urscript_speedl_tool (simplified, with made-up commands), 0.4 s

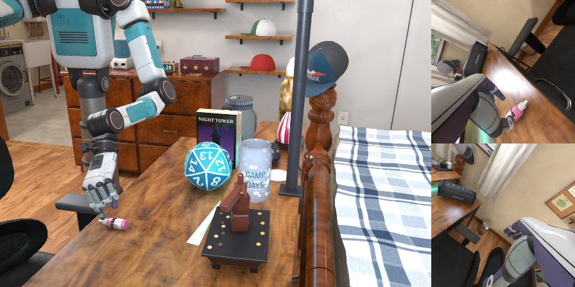R -597 45 794, 0 100 0, -25 0 -97, 93, tips 15 -10 122, 21 103 119, 4 105 123, -13 105 119, -28 101 98. L -268 461 787, 32 94 -10, 27 1 96, 18, tips 14 -21 122, 15 -74 123, 7 -35 84, -9 -31 76, -18 -31 67. Camera 515, 0 34 94, 100 0 0

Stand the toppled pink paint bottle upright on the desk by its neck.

right: speedl(in_tool([0.000, 0.000, 0.000, 0.00, 0.00, 0.00]), a=5)
right: rq_move(0)
right: set_thumb([0.000, 0.000, 0.000])
right: set_index([0.000, 0.000, 0.000])
right: set_middle([0.000, 0.000, 0.000])
right: set_ring([0.000, 0.000, 0.000])
right: set_little([0.000, 0.000, 0.000])
left: speedl(in_tool([0.033, 0.010, 0.003, -0.01, -0.02, 0.02]), a=5)
left: rq_move(204)
left: set_thumb([0.000, 0.000, 0.000])
left: set_index([0.000, 0.000, 0.000])
left: set_middle([0.000, -0.002, 0.006])
left: set_ring([0.000, 0.000, 0.004])
left: set_little([-0.002, -0.002, 0.009])
